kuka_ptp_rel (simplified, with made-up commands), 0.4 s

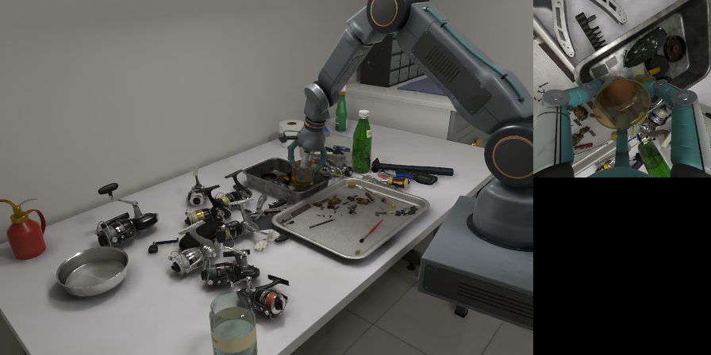R joints 16 47 95 -4 25 44, 641 -162 93, 27 -6 -96, 35 -92 16, 65, tips 0 -40 147, 34 20 147, -36 21 147. Torso joints 515. Camera 23 885 619, 53 -74 -41, -82 -57 -4

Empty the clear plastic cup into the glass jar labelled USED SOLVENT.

PTP_REL {A1 -4.35, A2 -7.29, A3 6.06, A4 -1.80, A5 1.78, A6 2.41}
GRIP(49.9)
